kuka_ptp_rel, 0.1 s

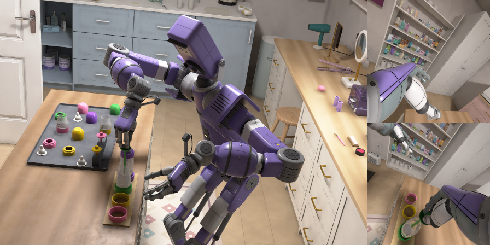R joints 132 25 -94 116 73 -66 62, 447 63 222, 0 0 -100, 81 59 0, 5, tips 16 36 124, 23 54 125, 6 57 125, -10 43 56. L joints -24 79 49 132 24 -53 142, 512 380 257, 82 -40 -42, -44 -90 0, 80, tips 15 1 124, 24 -95 126, 6 -94 126, -10 -40 66. Torso joints 438. Base. Camera 1128 1507 1155, -48 -75 -46, -86 49 10

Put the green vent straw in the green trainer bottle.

R: PTP_REL {A1 -1.43, A2 -0.09, A3 -0.88, A4 0.43, A5 -2.22, A6 0.43, A7 0.96}
R: GRIP(0.0)
L: GRIP(80.4)
